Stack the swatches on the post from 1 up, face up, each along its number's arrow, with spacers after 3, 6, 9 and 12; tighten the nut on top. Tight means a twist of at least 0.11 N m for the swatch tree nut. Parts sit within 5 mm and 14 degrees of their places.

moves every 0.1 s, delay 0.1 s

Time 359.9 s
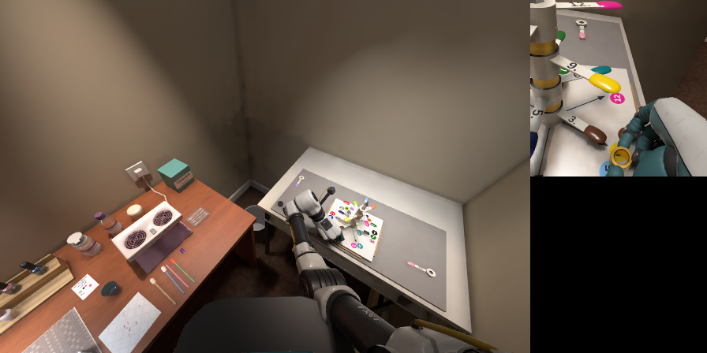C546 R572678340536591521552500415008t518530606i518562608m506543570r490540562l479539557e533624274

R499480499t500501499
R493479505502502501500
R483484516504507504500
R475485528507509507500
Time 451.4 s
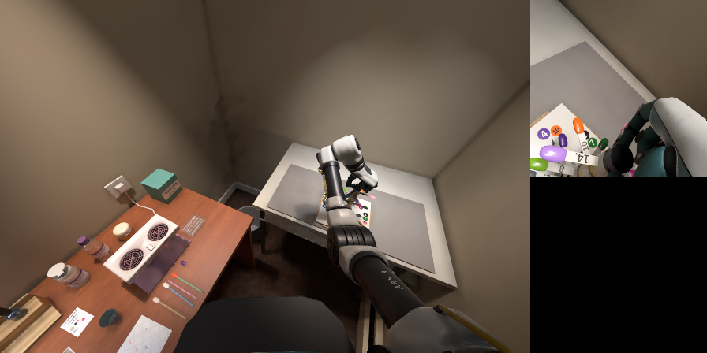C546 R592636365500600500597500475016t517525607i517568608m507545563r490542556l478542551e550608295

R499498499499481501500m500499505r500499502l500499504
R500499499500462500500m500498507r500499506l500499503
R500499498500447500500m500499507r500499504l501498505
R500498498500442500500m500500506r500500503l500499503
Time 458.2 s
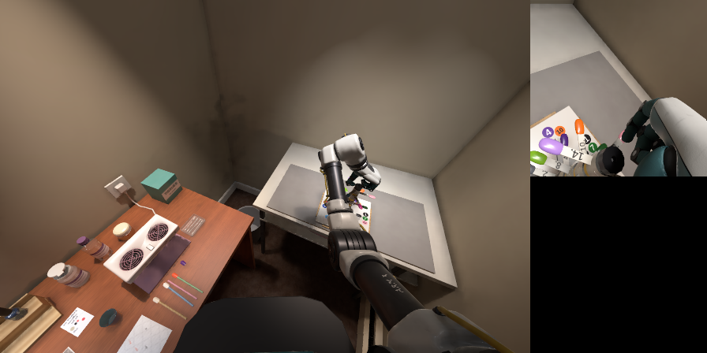C546 R592631365500600500599500489026t516518607i516576608m507543574r490541565l479538559e551610293

R523476492500491500500t499487514
R537480488500488500500t499492508
R548484485501486500500
R553486483501485500500
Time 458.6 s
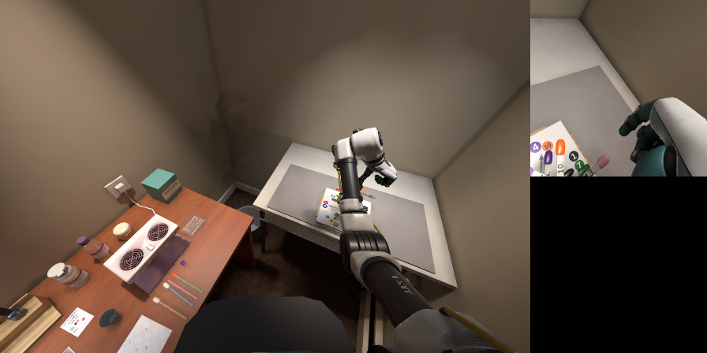C546 R603623362500600500600500502047t515504623i515590624m507543574r490541566l479539559e558609292

R550489483500486500500
R544490484500488500500
R533491488500491499500
R522493491500493499500
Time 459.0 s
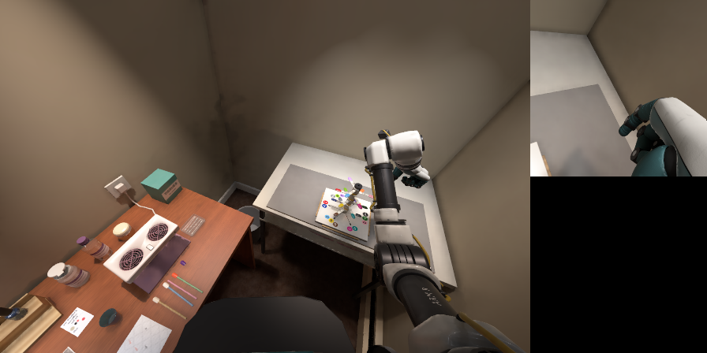C546 R621620357499600500598501519047t515504623i515590624m507543574r490541566l479539559e576609284

R511496495
hold
hold
R499498499
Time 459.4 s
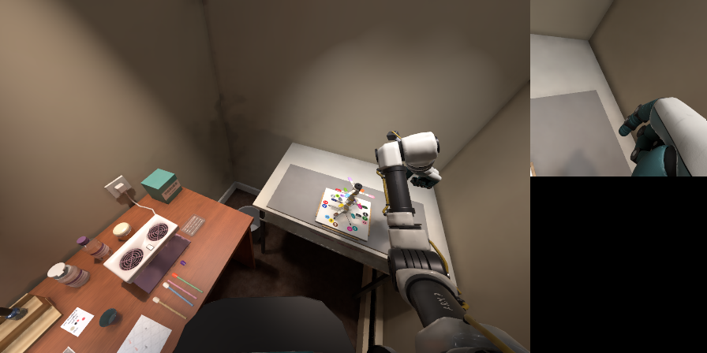C546 R625619355500600500597500524047t515504623i515590624m507543574r490541566l479539559e583608281

hold
hold
hold
hold
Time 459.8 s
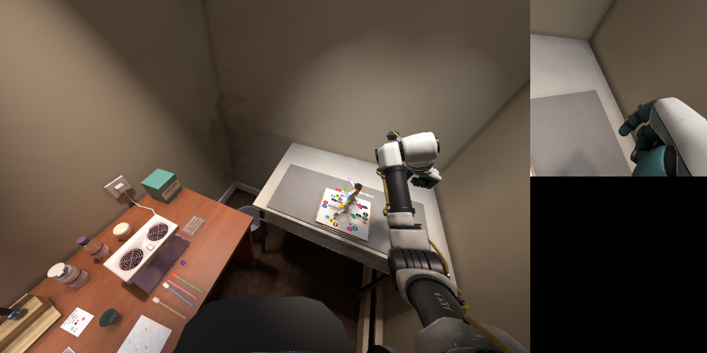C546 R625619355500600500597500523047t515504623i515590624m507543574r490541566l479539559e583608281

hold
hold
hold
hold
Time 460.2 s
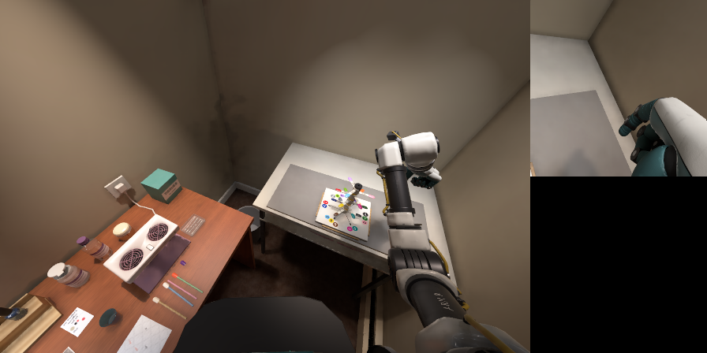C546 R625619355500600500597500523047t515504623i515590624m507543574r490541566l479539559e583608281

done
